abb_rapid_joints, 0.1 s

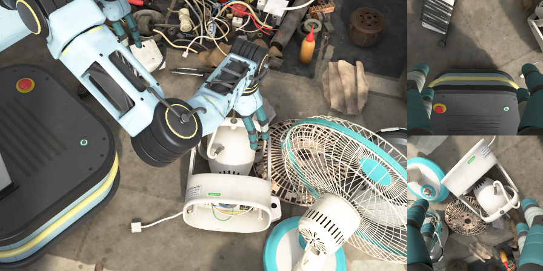R joints -3 65 -20 101 60 -74 -71, 371 -409 410, 0 0 -100, 0 100 0, 112, tips 19 -66 131, 19 66 131, -19 66 131, -19 -66 131. L joints 9 -1 -45 94 5 -101 136, 348 -7 399, 0 0 -100, 0 -100 0, 112, tips 19 66 131, 19 -66 131, -19 -66 131, -19 66 131. Torso joints 368. Camera -311 -932 1629, 41 38 -83, 72 -70 4
T_ROB_R: MoveAbsJ [-3.0,64.6,-20.2,100.8,59.5,-74.2,-71.0], vmax, fine, tool0;
T_ROB_R: g_MoveTo 111.7;
T_ROB_R: Set_thumb [18.6,-65.8,131.2];
T_ROB_R: Set_index [18.6,65.7,131.2];
T_ROB_R: Set_middle [-18.6,65.7,131.2];
T_ROB_R: Set_ring [-18.6,-65.7,131.2];
T_ROB_L: MoveAbsJ [9.1,-1.4,-45.2,93.6,5.2,-100.8,135.9], vmax, fine, tool0;
T_ROB_L: g_MoveTo 111.7;
T_ROB_L: Set_thumb [18.6,66.1,131.0];
T_ROB_L: Set_index [18.6,-66.1,131.0];
T_ROB_L: Set_middle [-18.6,-66.1,131.0];
T_ROB_L: Set_ring [-18.6,66.1,131.0];
Set_torso [367.9];

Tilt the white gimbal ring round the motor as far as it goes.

T_ROB_R: MoveAbsJ [-3.2,64.7,-20.1,101.0,59.5,-74.1,-70.9], vmax, fine, tool0;
T_ROB_L: MoveAbsJ [16.8,5.3,-53.8,93.6,16.8,-99.2,144.9], vmax, fine, tool0;
